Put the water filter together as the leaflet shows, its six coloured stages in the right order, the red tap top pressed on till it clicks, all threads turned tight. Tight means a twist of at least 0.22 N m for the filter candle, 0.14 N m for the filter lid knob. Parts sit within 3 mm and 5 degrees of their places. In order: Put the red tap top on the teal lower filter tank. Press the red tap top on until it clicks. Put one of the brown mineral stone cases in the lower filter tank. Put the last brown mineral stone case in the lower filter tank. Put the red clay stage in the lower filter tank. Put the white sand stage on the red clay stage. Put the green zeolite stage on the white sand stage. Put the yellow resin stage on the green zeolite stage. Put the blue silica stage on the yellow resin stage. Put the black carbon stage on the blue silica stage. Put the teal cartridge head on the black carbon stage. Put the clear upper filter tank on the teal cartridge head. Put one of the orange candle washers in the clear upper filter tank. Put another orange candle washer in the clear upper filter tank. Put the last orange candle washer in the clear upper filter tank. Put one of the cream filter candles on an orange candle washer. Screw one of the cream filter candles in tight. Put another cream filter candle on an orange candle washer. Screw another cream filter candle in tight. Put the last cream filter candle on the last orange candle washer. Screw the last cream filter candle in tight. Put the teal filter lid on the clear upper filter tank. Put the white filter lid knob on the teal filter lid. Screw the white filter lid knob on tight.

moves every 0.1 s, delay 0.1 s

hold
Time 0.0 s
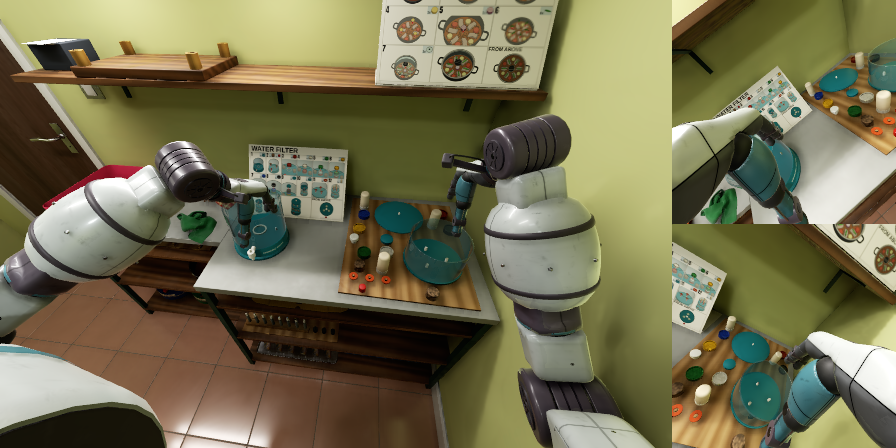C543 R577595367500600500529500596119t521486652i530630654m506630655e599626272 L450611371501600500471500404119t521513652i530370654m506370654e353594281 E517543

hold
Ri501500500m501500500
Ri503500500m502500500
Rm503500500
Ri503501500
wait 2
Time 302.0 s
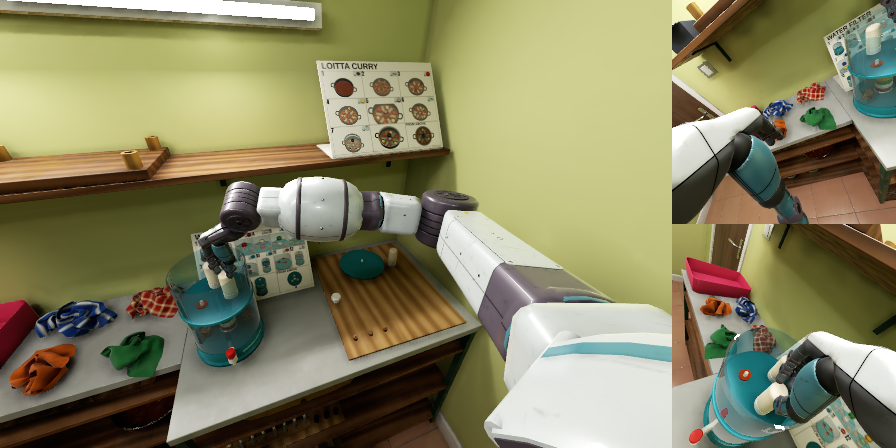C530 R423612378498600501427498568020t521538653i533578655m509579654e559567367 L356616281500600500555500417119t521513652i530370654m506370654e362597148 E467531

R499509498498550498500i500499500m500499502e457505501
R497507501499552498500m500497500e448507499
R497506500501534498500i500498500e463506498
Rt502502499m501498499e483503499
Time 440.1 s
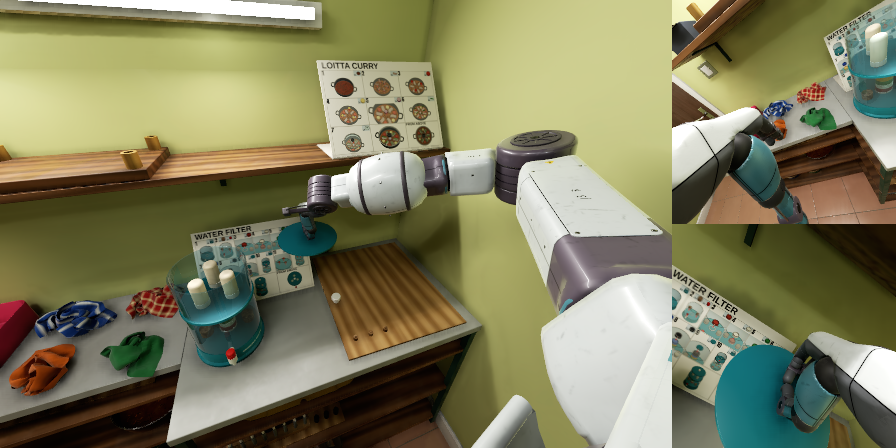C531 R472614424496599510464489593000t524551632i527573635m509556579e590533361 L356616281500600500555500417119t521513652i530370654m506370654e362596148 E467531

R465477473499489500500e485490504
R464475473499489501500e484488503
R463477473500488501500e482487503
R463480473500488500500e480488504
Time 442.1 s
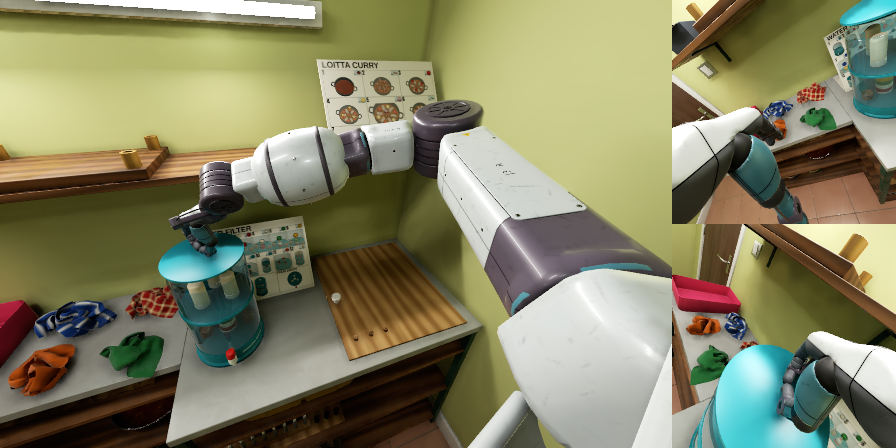C531 R412597379491599506420490559000t524551632i527573635m509556579e552523366 L356616280500600501555500417119t521513652i530370654m506370654e362596148 E467531

hold
hold
hold
R501511499
R502521498499500499500
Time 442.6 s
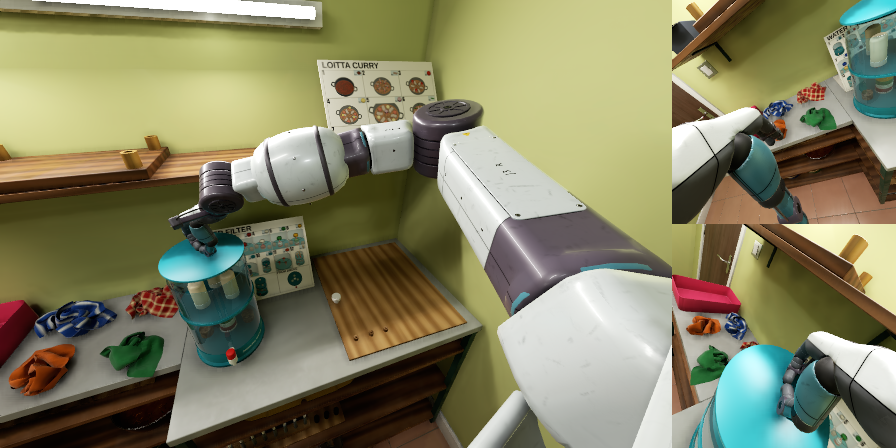C531 R412598379491599506420490559000t524551632i527573635m509556579e552524367 L356616280500600501555500417119t521513652i530370654m506370654e362596148 E467531

R501522498
R500514500
R500510500e498503500
R501509500e498502500
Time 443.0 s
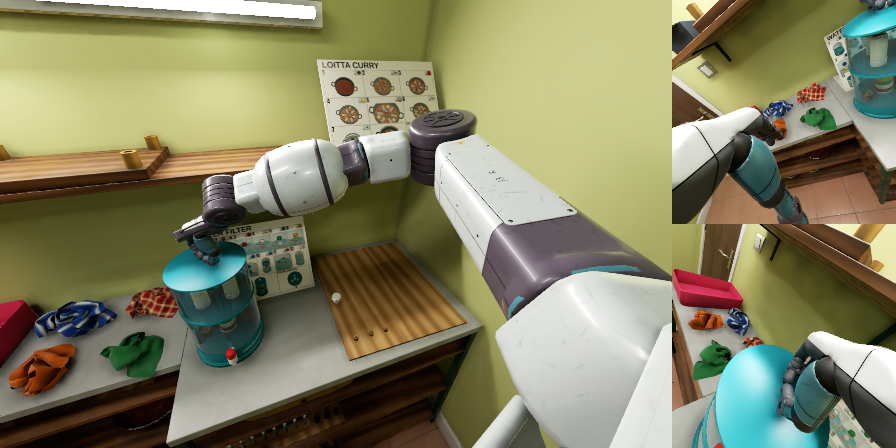C531 R413606379492600505420491559000t524551632i527573635m509556579e551528367 L356616280500600501555500417119t521513652i530370654m506370654e362596148 E467531

R500504499
hold
hold
hold
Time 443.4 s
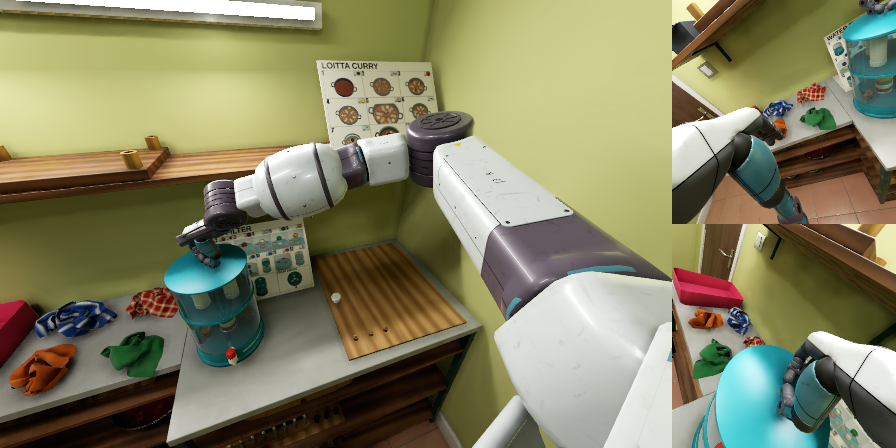C530 R412608379492600505420491559000t524551632i527573635m509556579e550528368 L356616281501600500555500417119t521513652i530370654m506370654e362596148 E467531

hold
R500503500t501507497i501493497
Rt500500501i500499500
Rt500499500i500501500
R501503501t500499500
Rt500498500i500501500
Ri500502500
R501499500t500493501i499506501m500500501
R501495499t500485502i498510501m500499506
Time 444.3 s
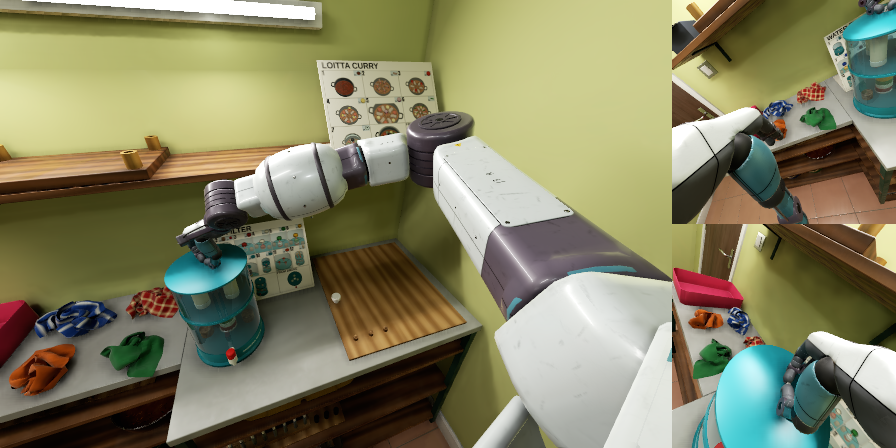C531 R413607379492600505420491559000t524548632i527576635m509556579e550528367 L356616281501600500555500417119t521513652i530370654m506370654e362596148 E467531

R501488499t501484502m500498509
R501481500t501492501i500502500m500498509
R502475501t500499500i500497500m500500507e504485497
R504473502m500501505e505482496
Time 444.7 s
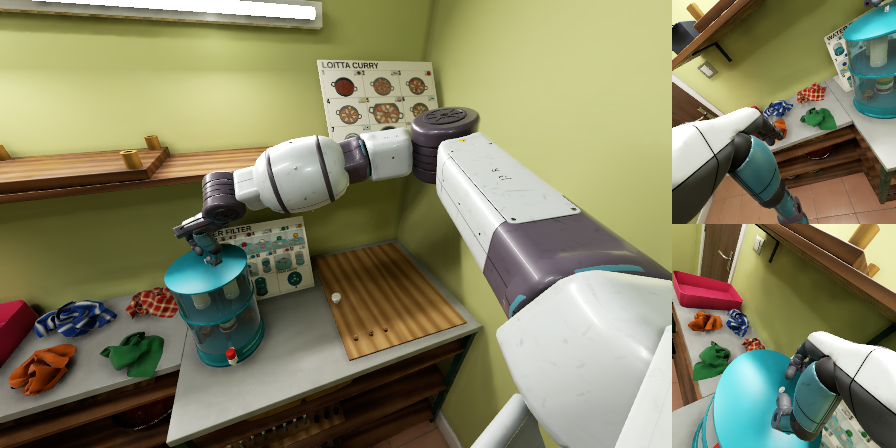C531 R413600379492600505420491559012t524535634i526582635m509554590e552524367 L356616281500600501555500417119t521513652i530370654m506370654e362596148 E467531

R504477502500501500500e505487497
R504485502t500501500i500499500
R503494501
R501497501
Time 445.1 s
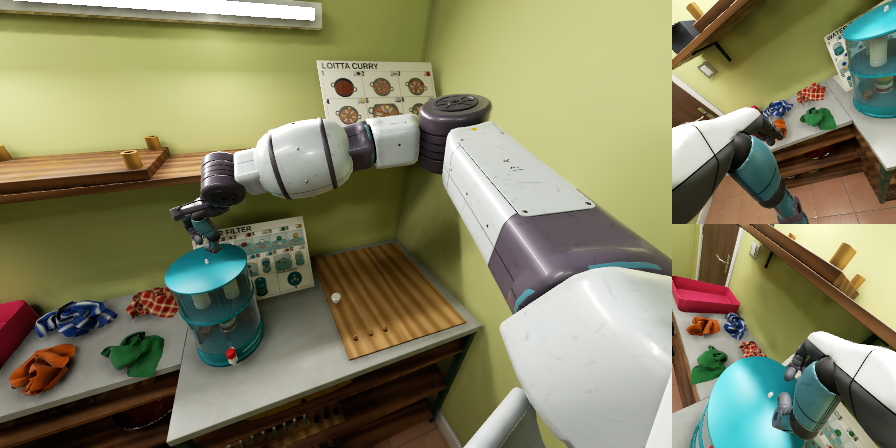C530 R415593380492600505420491560010t524537633i526580635m509555593e554520366 L356616281501600501555500417119t521513652i530370654m506370654e362596148 E467531

hold
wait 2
Rt500496505i499505507m500500506
Rt500483516i500520517m499502525
Rt499465519i504538518m498527550
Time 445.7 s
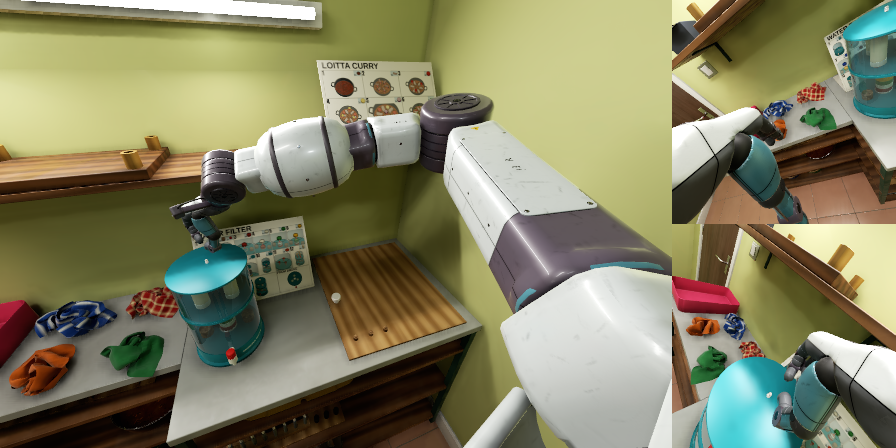C531 R415593380492600505420491560014t524534636i525584640m509554597e554520366 L356616281500600501555500417119t521513652i530370654m506370654e362596148 E467531

Rt501458513i507541510m499566553
Rt499468503i506524502m501564534
Rt498483498i505508499m503546510
Ri503504499m502521500
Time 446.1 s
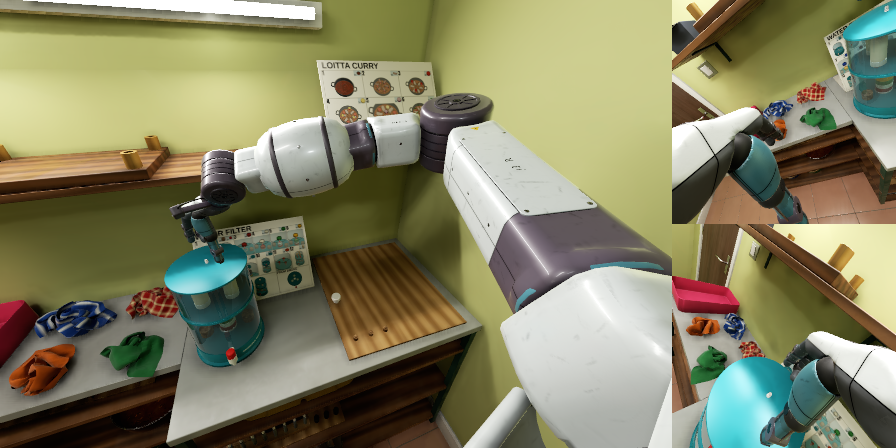C531 R415593380492600505420491560111t524490653i531627654m508616655e554520366 L356616281500600501555500417119t521513652i530370654m506370654e362596148 E467531

hold
Rt499499500
hold
hold
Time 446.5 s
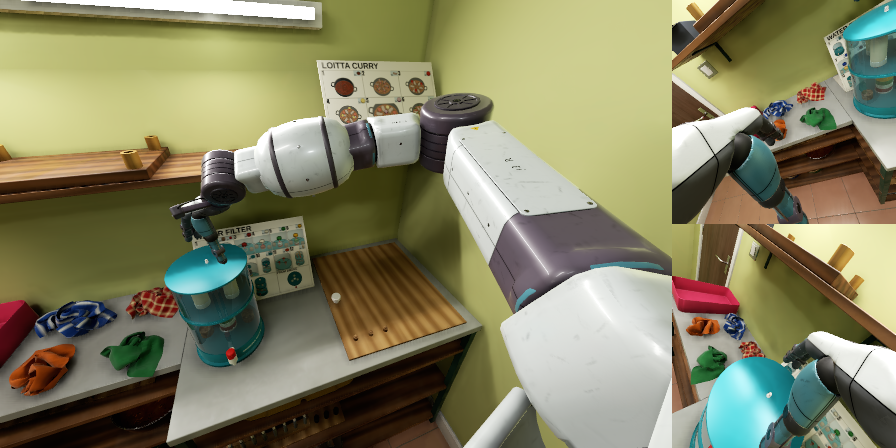C531 R415593380492600505420491560119t521486652i534630653m509630655e554520366 L356616281500600501555500417119t521513652i530370654m506370654e362596148 E467531

hold
R503493501t500501500i500495501m500499500
R507487502500501499500t500504501i500492501m500495500
R515489505500503499500t500507501i500490501m500492500
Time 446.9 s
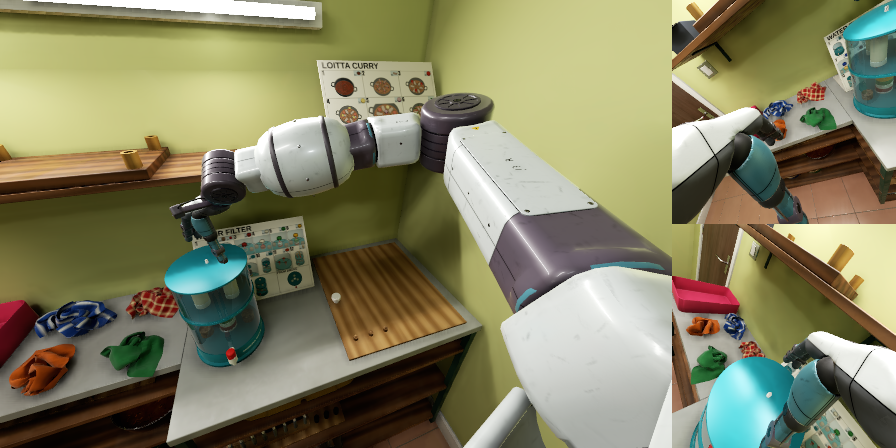C531 R416591380492600505420491560119t521487652i534627654m509630655e556519366 L356616281501600501555500417119t521513652i530370654m506370654e362596148 E467531

R524498508500504500500t500510501i500490500m500490500
R534510512499505500500t500511501i500490500m500489500e529505498
R542519515499507499500t500511500i500490500m500489500e534507497
R547527517499509499500t500511500i500490500m500489500e536512497
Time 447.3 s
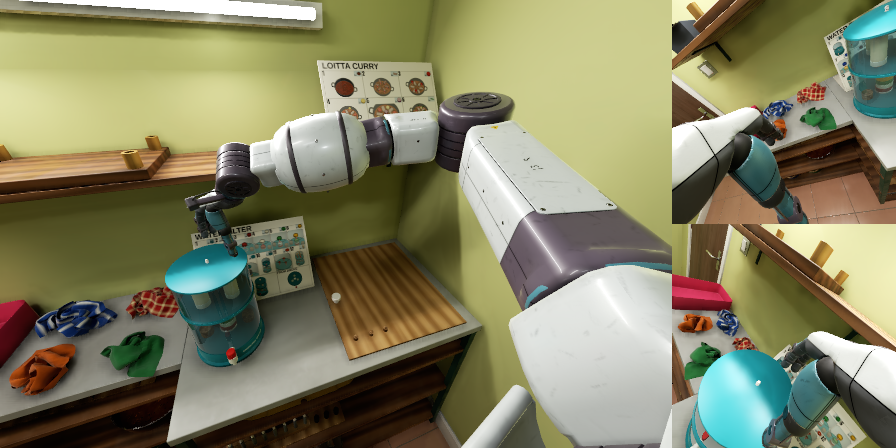C530 R428592384493600505425492565096t521499654i534613655m509617655e568521365 L356616281501600501555500417119t521513652i530370654m506370654e362596148 E467531

R549533517499510498500t500511500i500489500m500489500e536517497
R548535517499510498500t500510500i500489500m500489500e534518496
R546534517499511499500t500510500i500489500m500489500e533517494
R547536517499511499500t500509500i500494500m500489500e531518493
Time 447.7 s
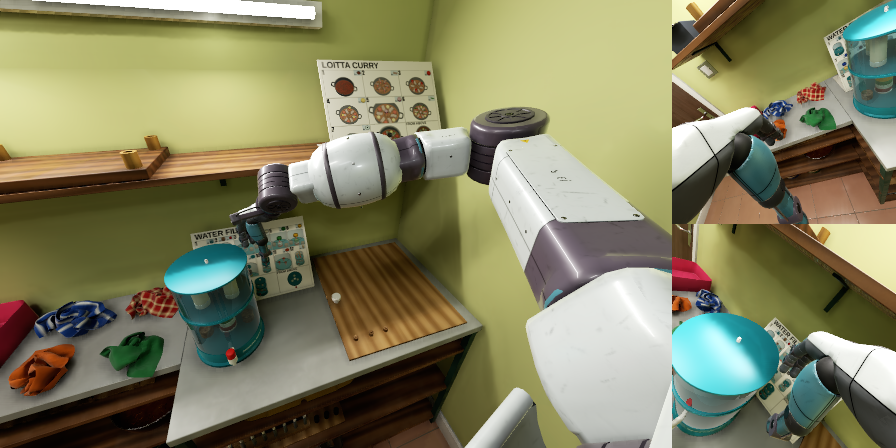C531 R449605392496600504435494576069t521512653i534600655m509603655e583528363 L356616280500600501555500417119t521513652i530370654m506370654e362596148 E467531

R548537517499511498500t500509500i500495500m500495500e531518492
R547537517499511498500t500508500i500496500m500495500e528518492
R546538516499510499500t500503500m500496500e527517491
R545539515499510499500t500498500i500499500m500499500e525517491
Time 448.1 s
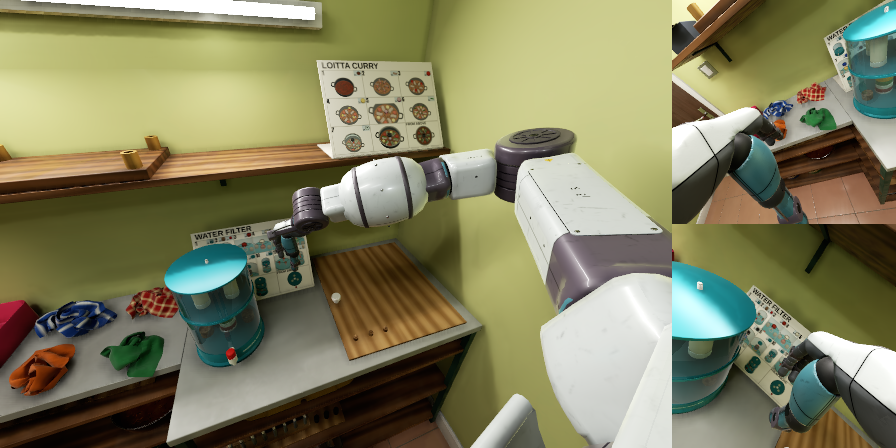C531 R469622399498600503449496586050t521523653i534593655m509594655e596536359 L356616281501600501555500417119t521513652i530370654m506370654e362596148 E467531

R543539515499510499500t500504499i500497499m500497499e522517491
R541543515499509499500t500501500i500499500m500499500e519517492
R540545515500507499500t500504500i500498500m500498500e516517492
R536548512500506499500t500500501i500501500m500500501e512517494
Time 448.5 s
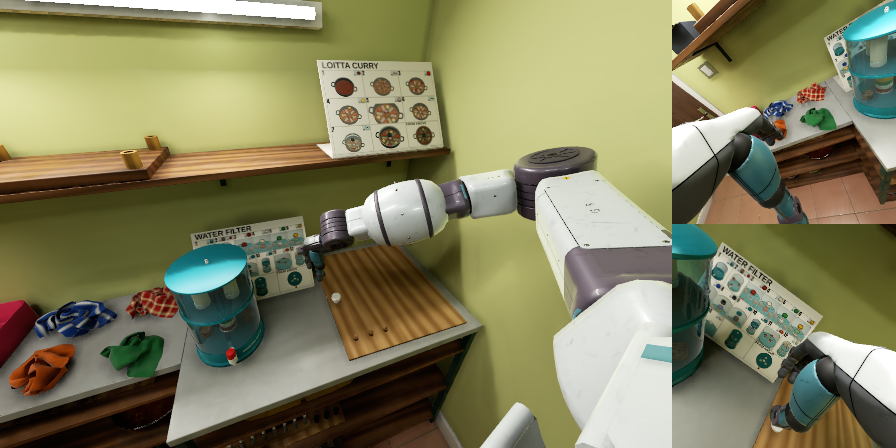C530 R488640406499600501461498592047t521524653i534591654m509592654e605544356 L356616281501600501555500417119t521513652i530370654m506370654e362596148 E467531

R532548511500505500500t500500499i500501500e507517496
R524548508499504500500t500499500e502517499
R516542506e498516501
R508532503m500500499e495512502
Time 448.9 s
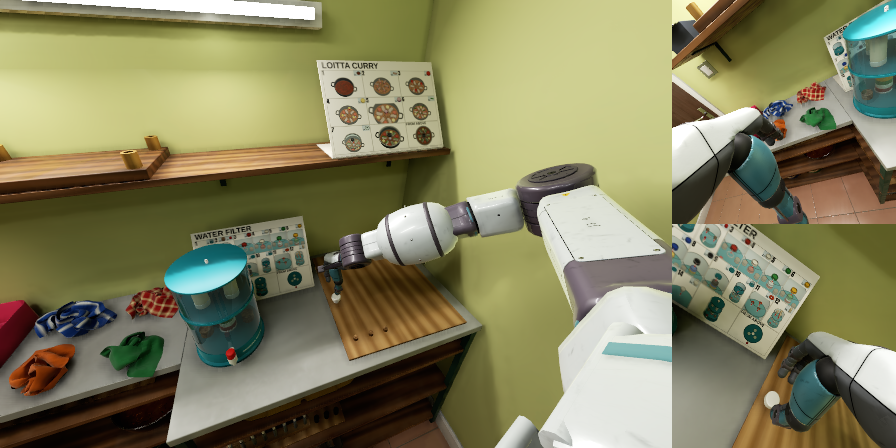C531 R501661411499600500467499595047t521524653i534591654m509592655e606551355 L356616281500600501555500417119t521513652i530370654m506370654e362596148 E467531

R504523500
R501510500501501500500
R500504499
hold
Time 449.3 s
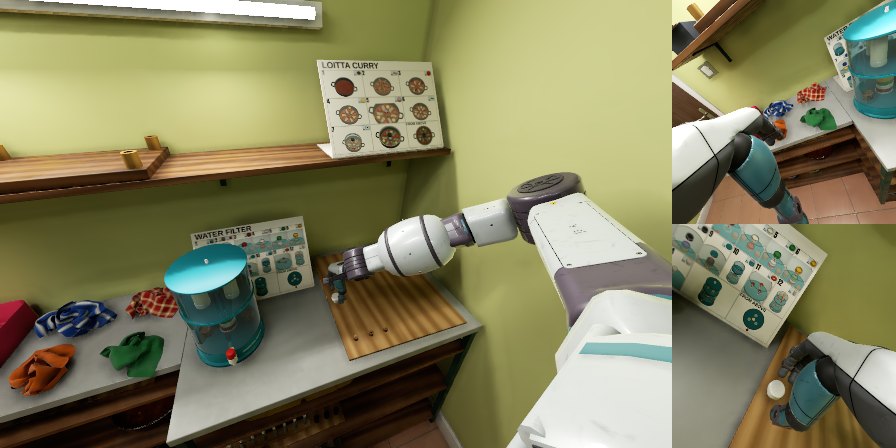C531 R503669411500600501468499595047t521524653i534591654m509592654e605554355 L356616281501600500555500417119t521513652i530370654m506370654e362596148 E467531

hold
hold
R498504506
R495509511
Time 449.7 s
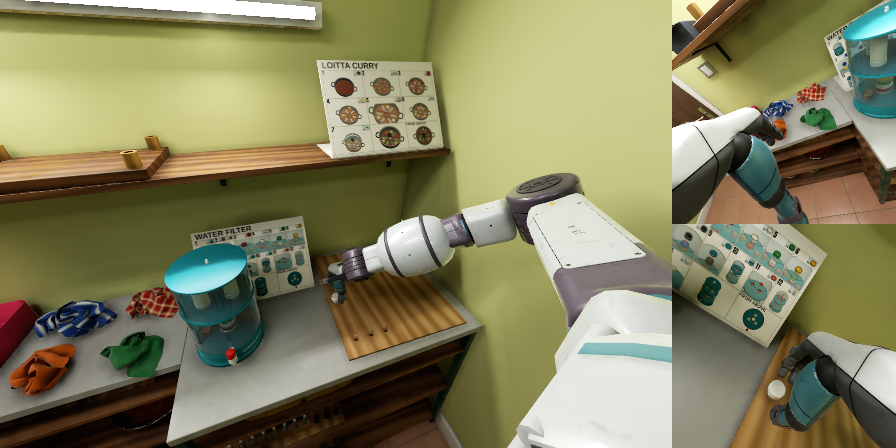C531 R502669411500600501468499595047t521524653i534591654m509592654e604554356 L356616281500600501555500417119t521513652i530370654m506370654e362596148 E467531

R495513510
R496515506
R499515503
R500513501
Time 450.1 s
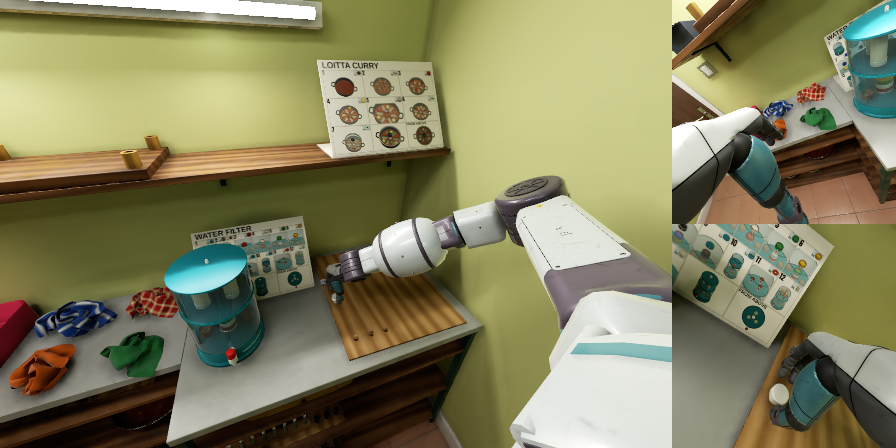C531 R500675415500600501468499595047t521524653i534591654m509592654e600557357 L356616281501600500555500417119t521513652i530370654m506370654e362596148 E467531

R500508500
hold
hold
hold
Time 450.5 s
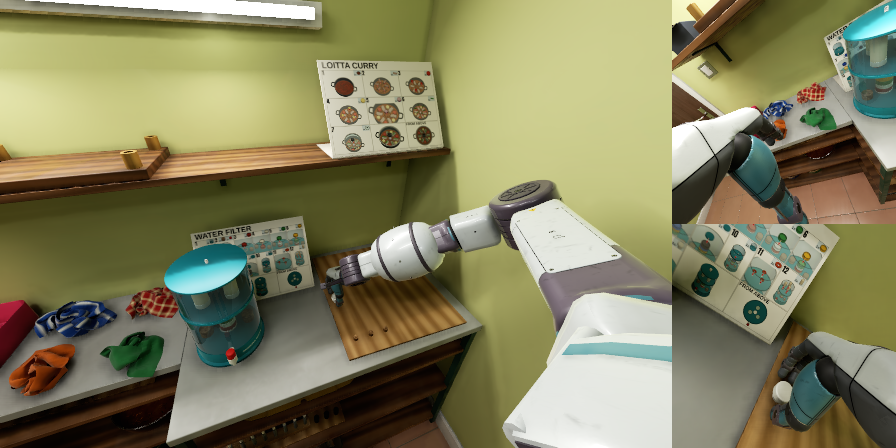C531 R500678415500600501468499595047t521524653i534591654m509592654e599558358 L356616281501600501555500417119t521513652i530370654m506370654e362596148 E467531

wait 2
R500500500500499500500t500504500i500497500m500497500
Rt500506500i500495500m500496500
Rm500496500
Rt500505500i500495500m500496500
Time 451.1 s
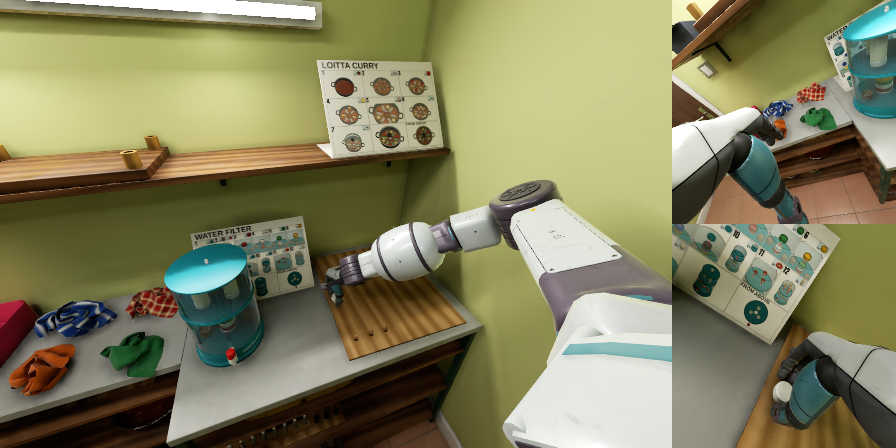C531 R500678415500600501467499594038t521529653i534587654m509588654e599558358 L356616281500600501555500417119t521513652i530370654m506370654e362596148 E467531

Rt500504500i500495500m500496500
Rt500504500i500495500m500496500
Rt500505500i500495500m500496500
Rt500505500i500495500m500496500
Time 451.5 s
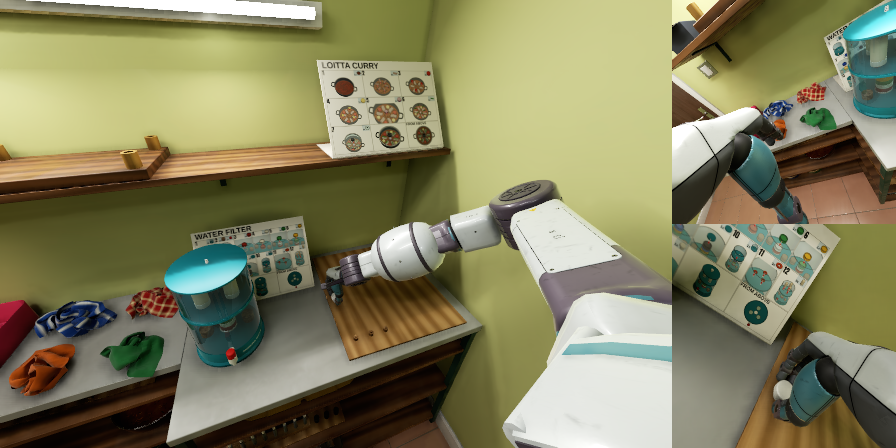C531 R500678415500600501467499595030t521533654i534582655m509584654e599558358 L356616281501600501555500417119t521513652i530370654m506370654e362596148 E467531

Rt500501499i500499500m500501500
Rt501507498i499498499m500498499
Rt501513496i499495498m500495498
R500499500t502517496i499492498m500492498
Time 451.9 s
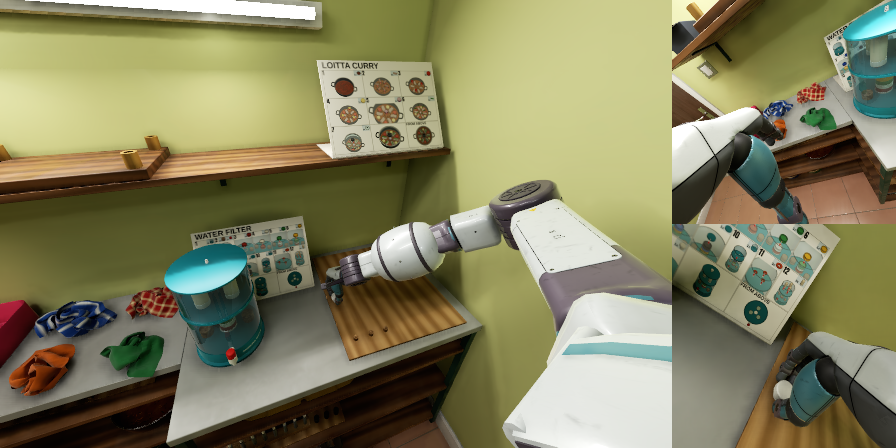C531 R500678415500600501467499595027t521534653i534581655m509583654e599558358 L356616281501600501555500417119t521513652i530370654m506370654e362596148 E467531

R500493500e500494500
R500486500i499491498e503490500
R500475500e507487498
R501467498e511485496
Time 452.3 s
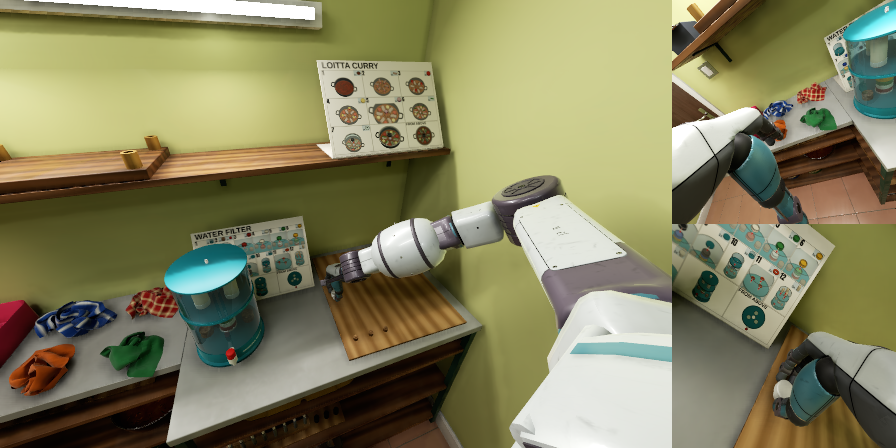C531 R501672415500600501467499595026t521535653i534581655m509583654e601555357 L356616280501600500555500417119t521513652i530370654m506370654e362596148 E467531

R499451501500501500500e515479493
R499446499e515479493
R493443497500499500500e513479494
R486445494499497499500e506480497
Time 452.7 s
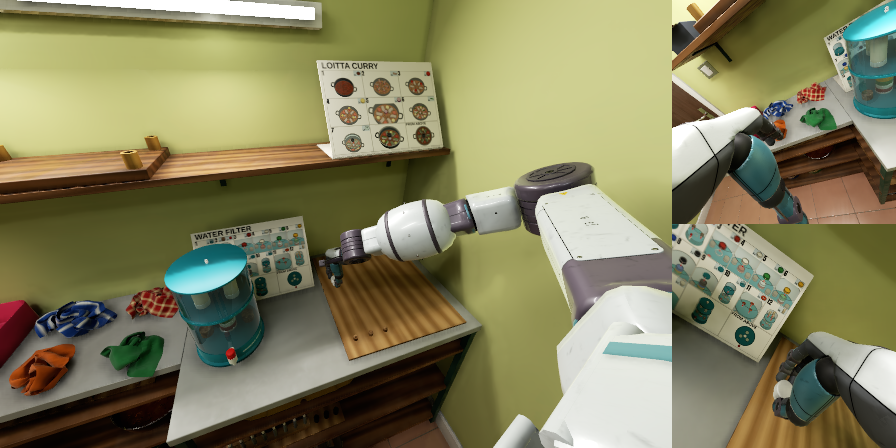C530 R499649414499600501468498595026t521535653i534581655m509583654e607546354 L356616281501600500555500417119t521513652i530370654m506370654e362596148 E467531

R476446492499495499500e499480500
R467449488500494500500e491481504
R460455485500492500500e483482508
R456459483500490500500e480482509
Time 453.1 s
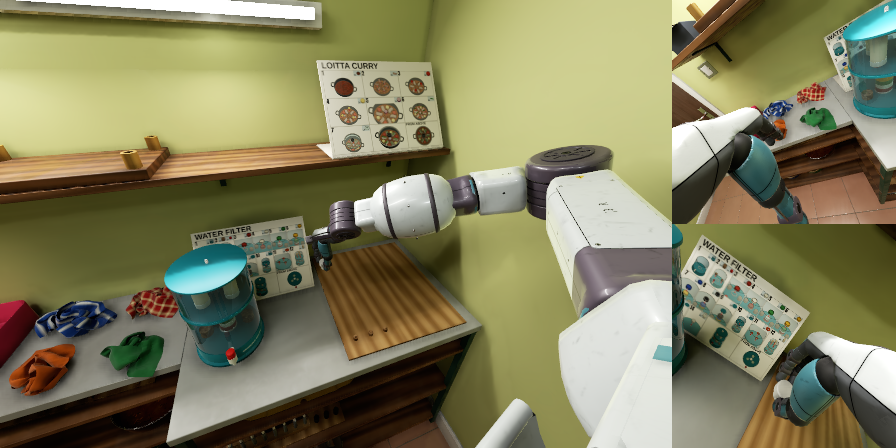C531 R486628409500600501459499591026t521535653i534581655m509583654e604538356 L356616281501600500555500417119t521513652i530370654m506370654e362596148 E467531

R453461482500488500500e475482510
R451465481499487500500e471482511
R450469480499486500500e468483511
R448471480500485500500e467483510
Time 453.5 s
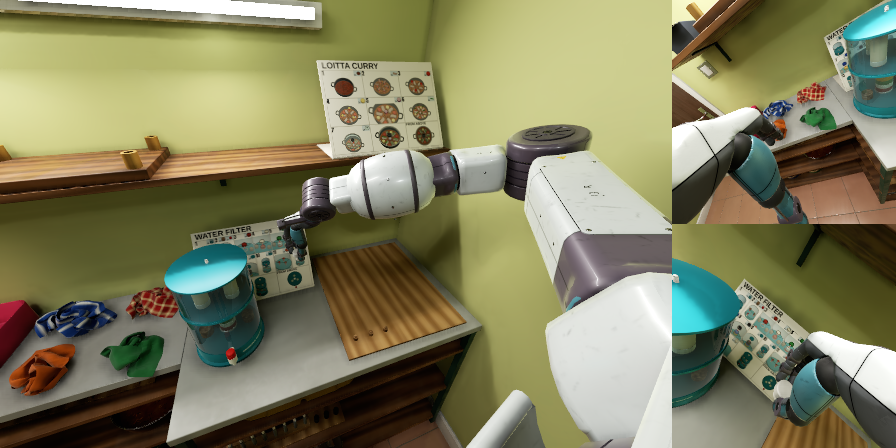C531 R465612401500600501442499582026t521535653i534581655m509583654e592530360 L356616281500600500555500417119t521513652i530370654m506370654e362596148 E467531

R447471480500484500500e465484509
R448474479500484500500e463486509
R448473480500485501500e463485507
R448472480500485501500e461486506
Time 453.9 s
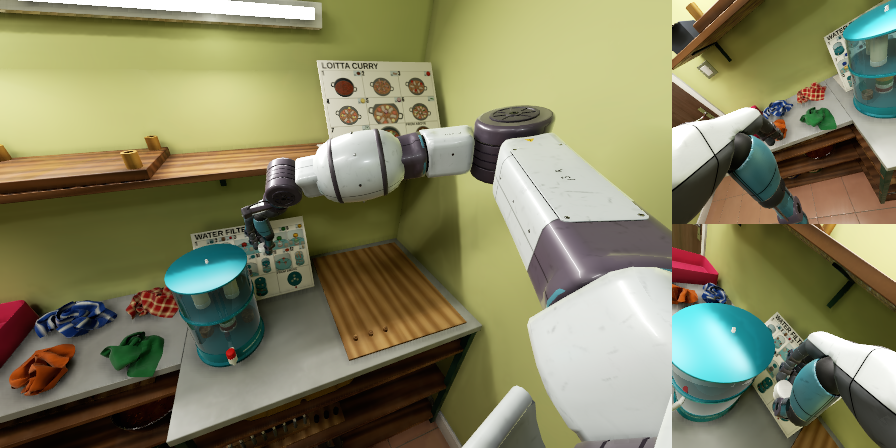C531 R442600391500600501424499566026t521535653i534581655m509583654e575523364 L356616281501600500555500417119t521513652i530370654m506370654e362596148 E467531

R448471481500486501500e460486504
R449475480499487500500e459488503
R454475482500490501500e462488501
R461479485500492501500
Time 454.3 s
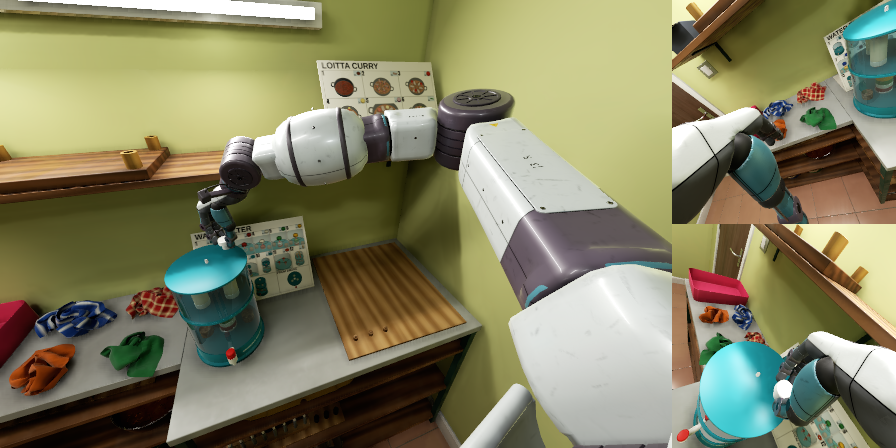C531 R420588383500600501413499550026t521535653i534581655m509583654e558517365 L356616281500600500555500417119t521513652i530370654m506370654e362596148 E467531

R472486489500494500500
R481489493500497501500
R491494497500499501500
R498499499
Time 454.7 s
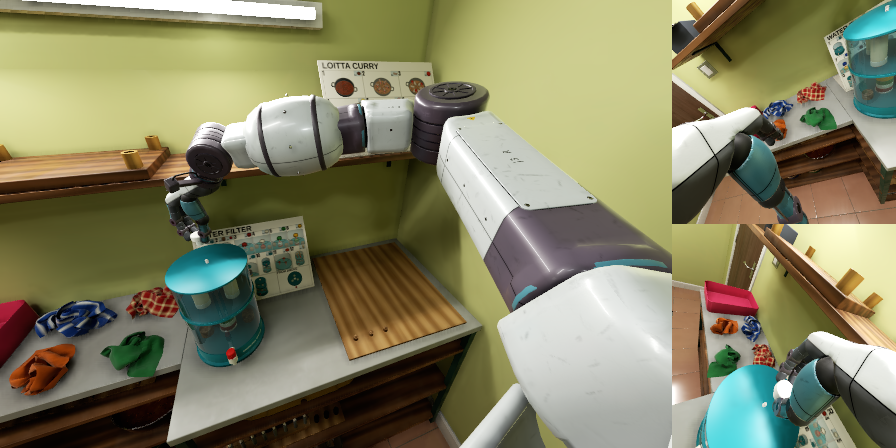C531 R411583379500600501411499545026t521535653i534581655m509583654e550516365 L356616281501600500555500417119t521513652i530370654m506370654e362596148 E467531

hold
Rm499492497
hold
hold
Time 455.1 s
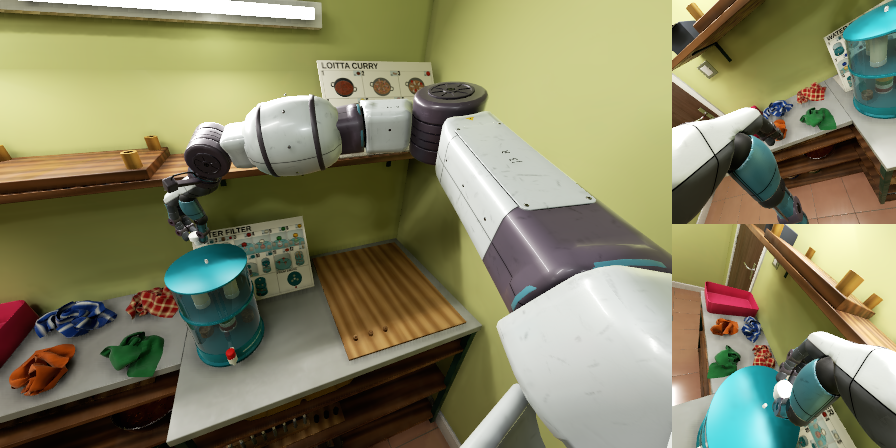C531 R411584379499600501411499545026t521535653i534581655m509582654e549516365 L356616281500600501555500417119t521513652i530370654m506370654e362596148 E467531

hold
hold
R501511499
R502522499501499499500e499506502
R502529499e498508502
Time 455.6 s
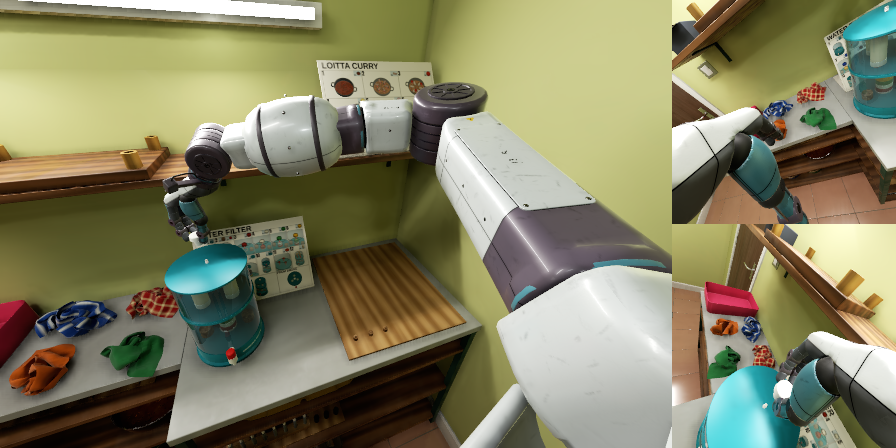C530 R411587379499600501411499545026t521535653i534581655m508582654e549518366 L355616281500600501555500417119t521513652i530370654m506370654e362597148 E467531

R501526500501500500500
R500519500
R501514500
R500509500
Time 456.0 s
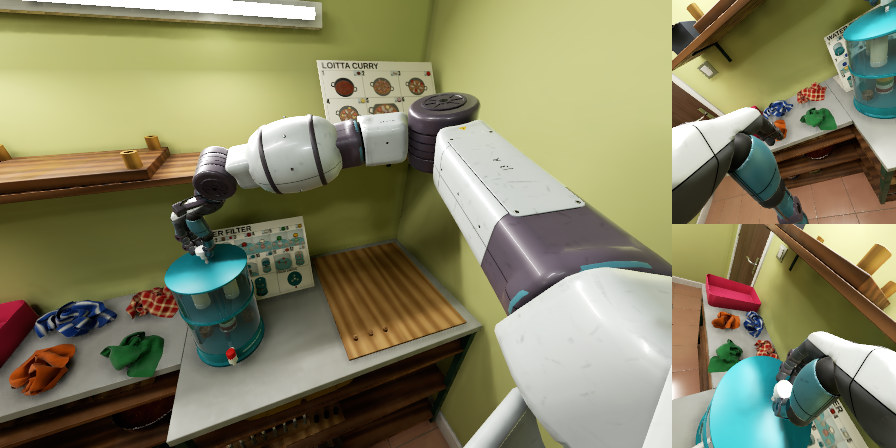C531 R412597379500600502410499544026t521535653i534581655m508582654e549521366 L356616281501600500555500417119t521513652i530370654m506370654e362596148 E467531

R500508500
R500509500500501500500
R500508500500503499500
R500508501500509499500
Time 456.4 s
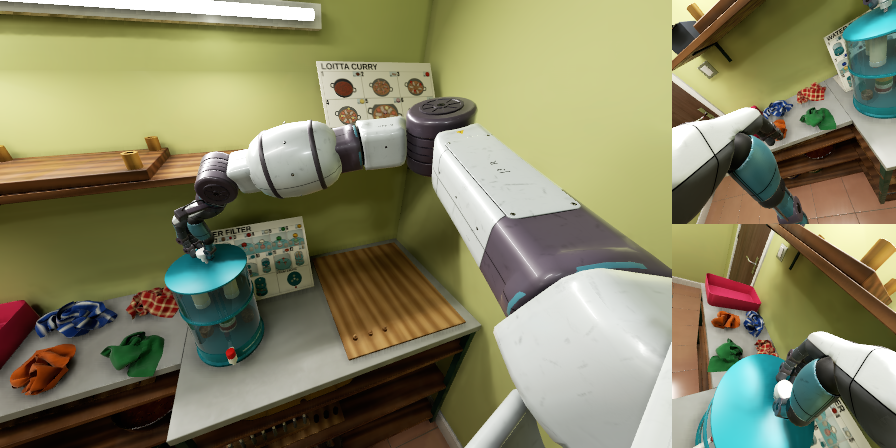C530 R411597380499600503411498545026t521535653i534580654m508582654e548522367 L355616281500600501555500417119t521513652i530370654m506370654e362597149 E467531

R499508501500514500500e492496500
R499506500500518500500e490494499
R500502500500519499500e488494498
R500502500500519500500
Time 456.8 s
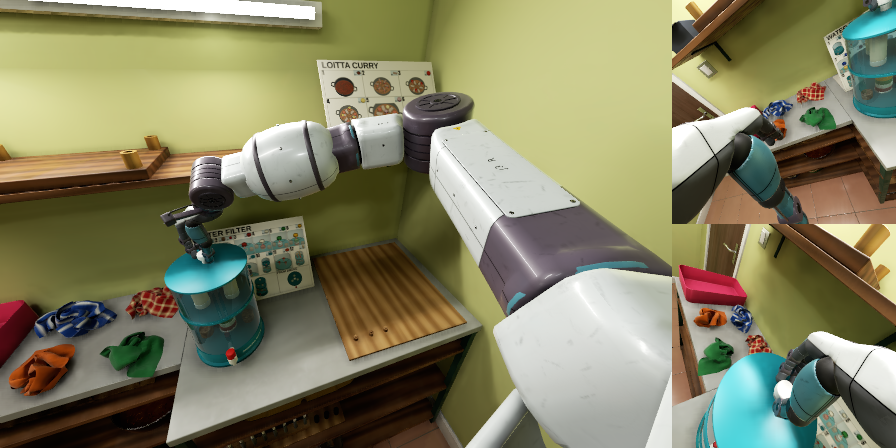C531 R412599379500600502423498564026t521535653i534580654m508582654e545519366 L356616281500600501555500417119t521513652i530370654m506370654e362596148 E467531

R500502500500518500500
R500502500500516499500
R500502500500513499500
R500502500501508499500
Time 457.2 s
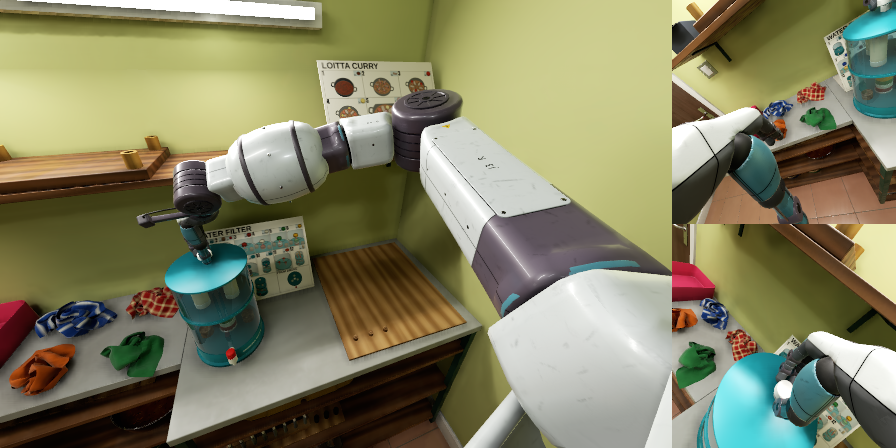C530 R411599379500600502441499581026t521535653i534580654m508582654e540519365 L356616281500600500555500417119t521513652i530370654m506370654e362596148 E467531

hold
R500502500500500500500
hold
hold
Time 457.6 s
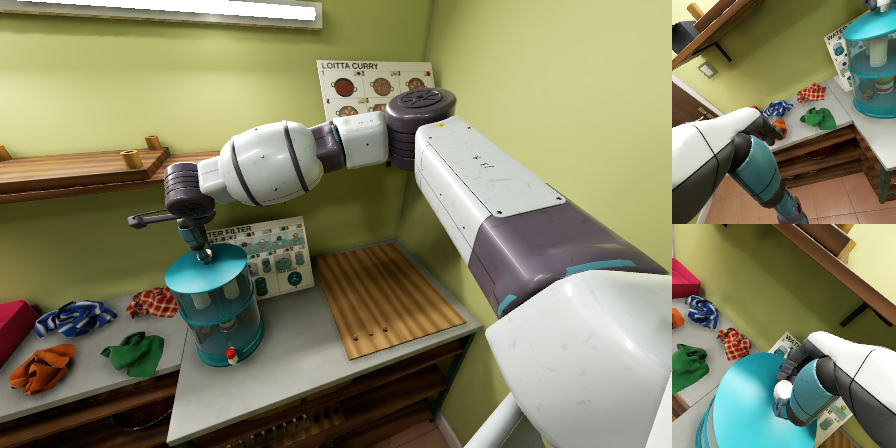C530 R411599379500600503444498583026t521535653i534580654m508582654e539519365 L356616281500600501555500417119t521513652i530370654m506370654e362596148 E467531

Rt502508499i499496499m500496499
Rt499500500i500499500m500499500
Rt500499500i500501500m500501500
hold
Rt500500499i500501500m500501500
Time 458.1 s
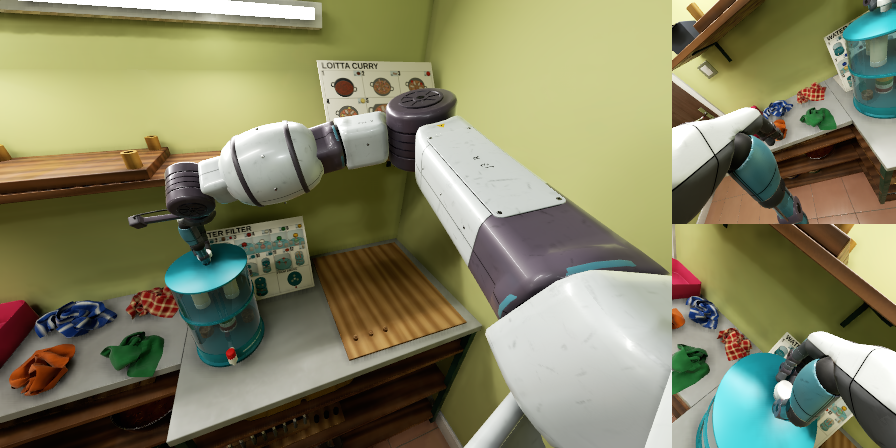C530 R411599379500600502444498583029t521532653i534581655m508583654e539519365 L356616281501600501555500417119t521513652i530370654m506370654e362596148 E467531

R501500500t500499500i500501500m500501500e500496499
R501493500t500495500i500506500m500505500
R500485500t500493500i499509500m500508500
R501483500499500500500t500495500i499507500m501506500
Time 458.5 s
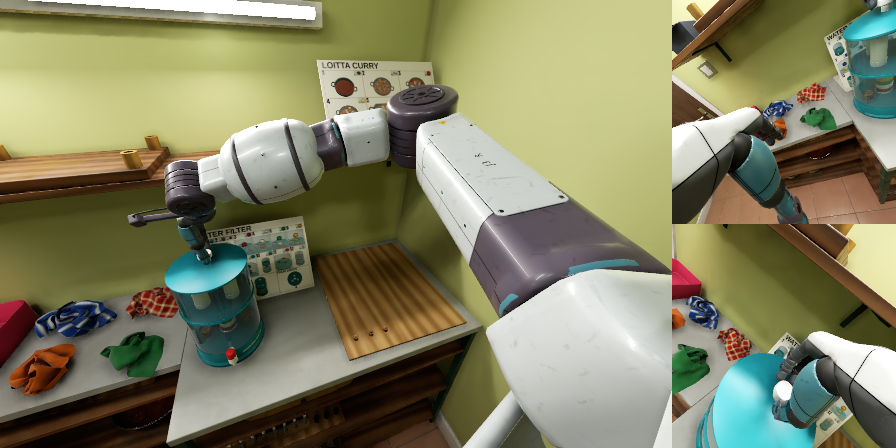C531 R411596379500600502444498583039t521528653i534587655m508588654e539517365 L356616281500600501555500417119t521513652i530370654m506370654e362596148 E467531

R502486500498500501500i500503500m501502500
R501493500t501500500m501499500
Ri500499500
hold
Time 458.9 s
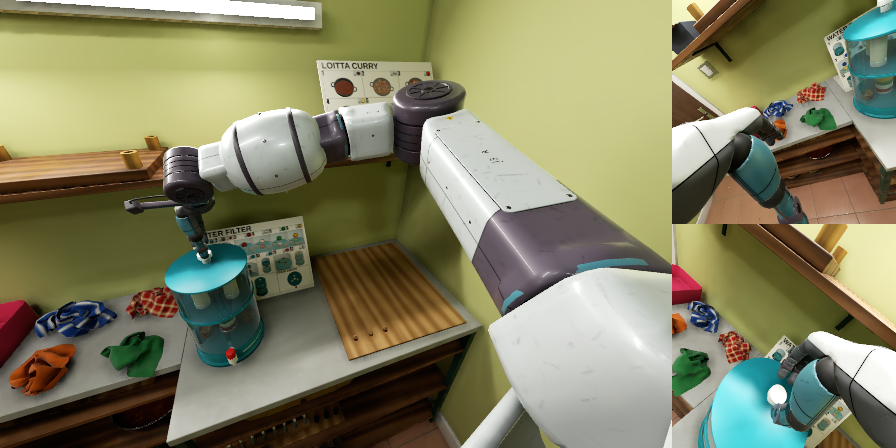C531 R412592379500600501444499583043t521526653i534590655m509590654e541516365 L356616281500600501555500417119t521513652i530370654m506370654e362596148 E467531

hold
hold
hold
hold
R501501499
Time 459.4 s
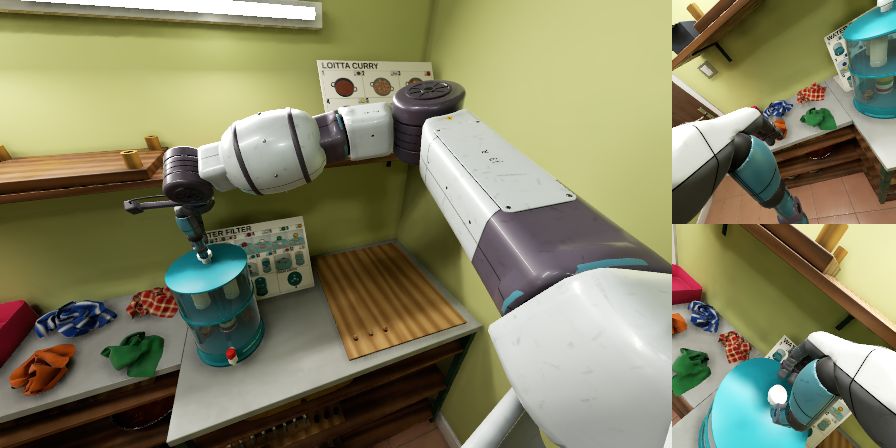C531 R412592379500600501444499583043t522526653i534589655m509590654e541516365 L356616281500600501555500417119t521513652i530370654m506370654e362596148 E467531

hold
R500501500
hold
hold
R500500500500491500500t500503500i500496500m500497500e507500501
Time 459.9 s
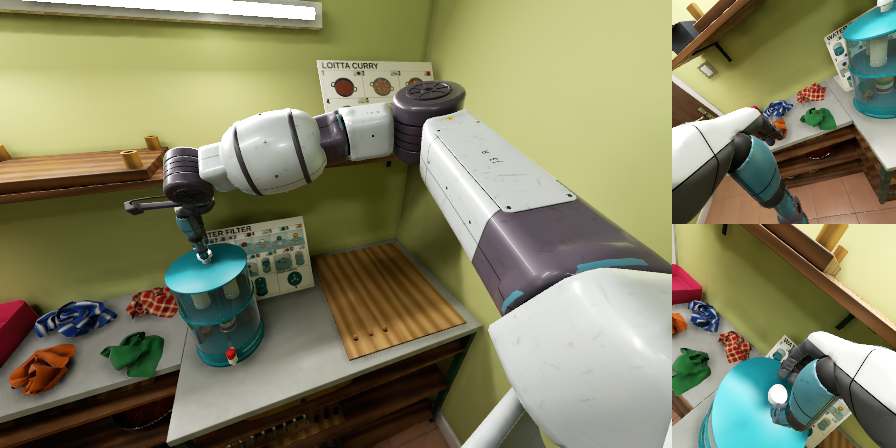C531 R412592378500600501444499583043t522526653i534589655m509590654e541516365 L356616281500600501555500417119t521513652i530370654m506370654e362596148 E467531

R500500501500481500500t500506500i500493500m500494500
R501500502500477500500t500509500i500490500m500491500
R501499502500478501500t500511500i500489500m500490500e516506501
R501500501500486501500t500510500i500489500m500489500
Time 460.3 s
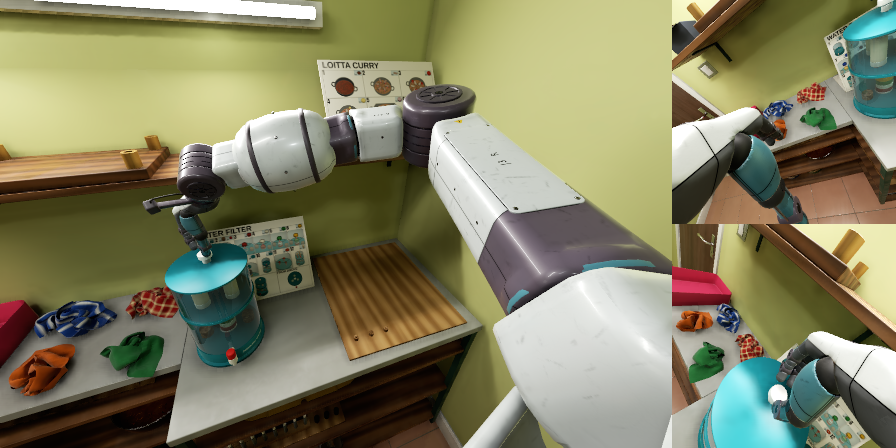C531 R412592379500600501422499562024t522535653i534579655m509581654e547518365 L356616281500600501555500417119t521513652i530370654m506370654e362596148 E467531

Rt500509500i500494499m500496500
Rt500503500i500496499m500496500
Rt500503500i500499500m500497500
Rt500501499i500498500m499498500
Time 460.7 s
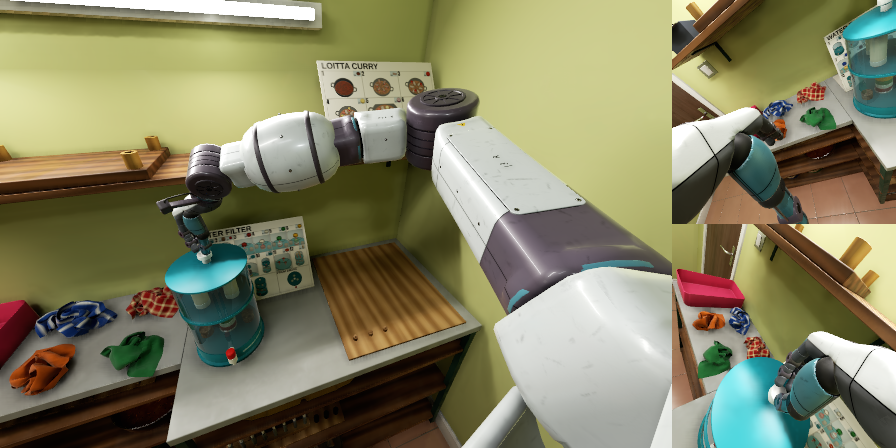C530 R412593379499600501419499559010t522542653i534572654m509574654e548518366 L356616281501600501555500417119t521513652i530370654m506370654e362597148 E467531

Rt501510497i499494499m499495498
Rt500501500i500500501m500499500
Rt500504499i500499499m500498499
Rt499495502i500503501m500501502
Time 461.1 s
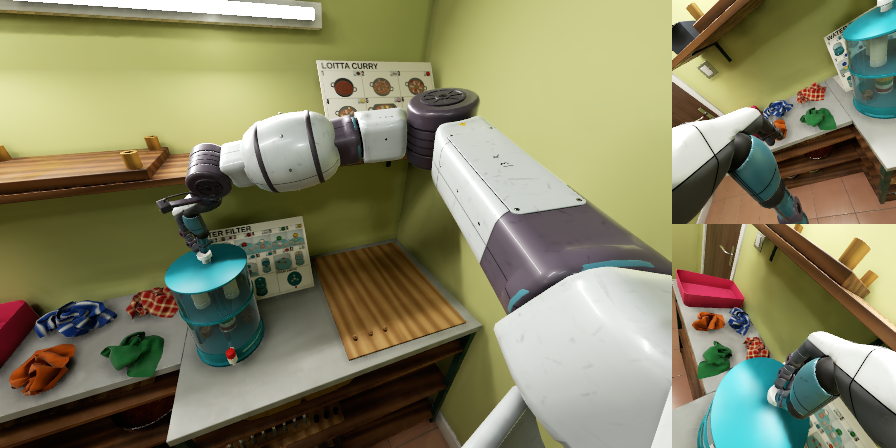C531 R412593379499600501419499559002t522547652i533569654m509571653e548518366 L355616281500600501555500417119t521513652i530370654m506370654e362597148 E467531

Rt499497501i500502500m500501501
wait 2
R500507500
R500512499
R500510499
